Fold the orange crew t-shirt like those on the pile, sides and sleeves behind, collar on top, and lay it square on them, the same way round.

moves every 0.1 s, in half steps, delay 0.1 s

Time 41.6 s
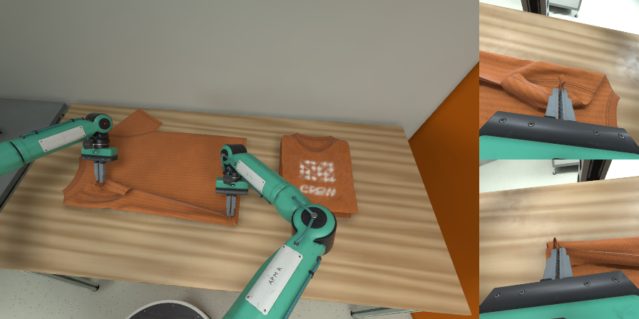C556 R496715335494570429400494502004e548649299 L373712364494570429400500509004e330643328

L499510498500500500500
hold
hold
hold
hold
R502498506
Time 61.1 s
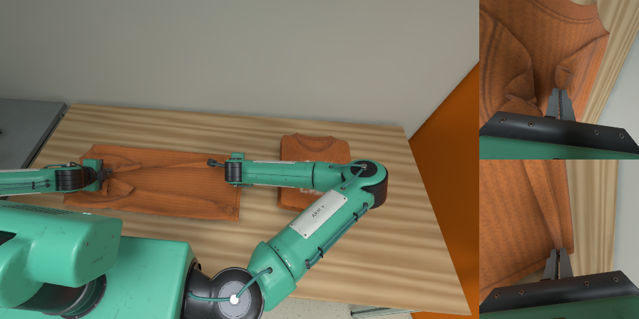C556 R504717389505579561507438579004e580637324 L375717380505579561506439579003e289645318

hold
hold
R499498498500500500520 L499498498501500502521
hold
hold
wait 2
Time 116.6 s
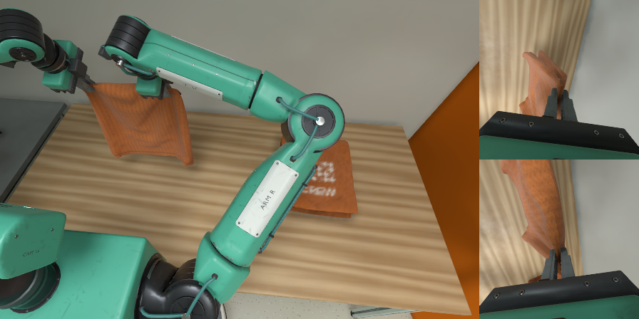C556 R455618383504591542510458590008e537590329 L400619389504591541509458590007e311580337

B499490500
R503498497 B498482500
B497475500
L507496496 B496468500
B495462500
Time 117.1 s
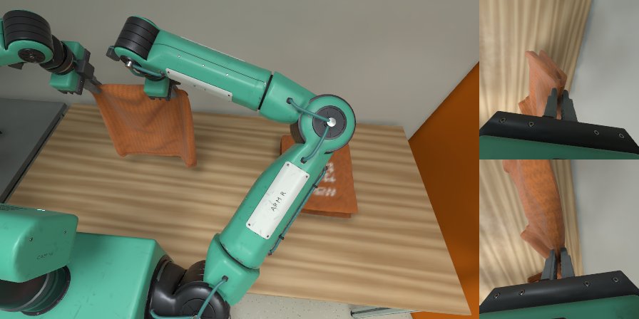C556 R463618382504591542510458590008e548590327 L409619387505591541509458590007e321580335

B495456500
B494451500
B493446500
B493440500
B493436500
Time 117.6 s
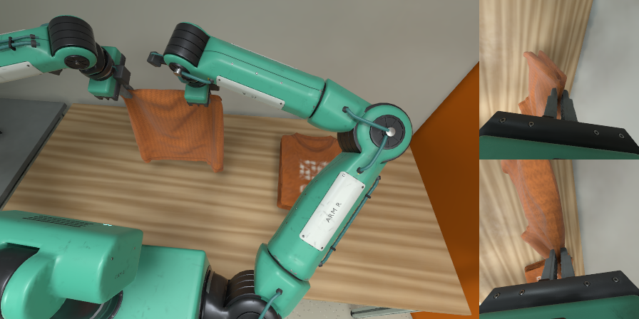C556 R488618376504591542509458590008e574590322 L434619382505591541509458591007e348580329

B492433500
B491430500
B491429500
B491428499
B492428499
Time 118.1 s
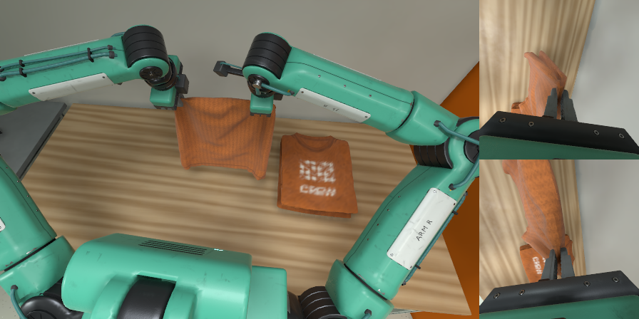C556 R525618368504591542510458590008e611590314 L471619374504591541509458590007e385580322

B492428500
B492430500
B491431500
B492434500
B493438500
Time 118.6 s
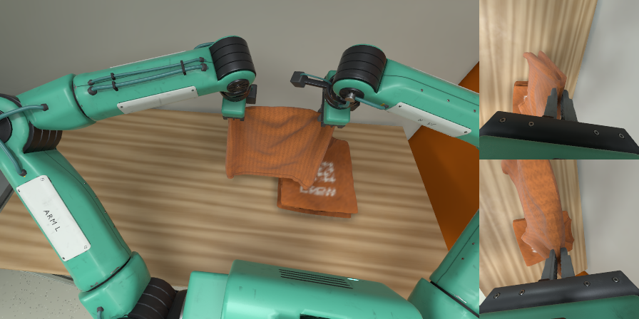C556 R563618361504591542510458590008e649590306 L509619366504591541509458591007e422580314

B493442500
B493446500
B494451500
B495457500
B496464500
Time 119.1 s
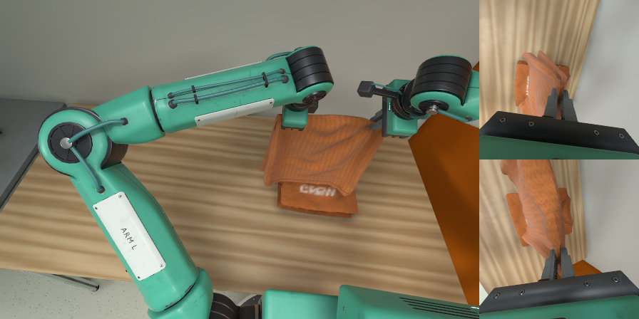C556 R592618355504591542510458590008e676590301 L538619360504591541509458590007e450580308

B497470499
B497477500
B498484500
B499492500
hold
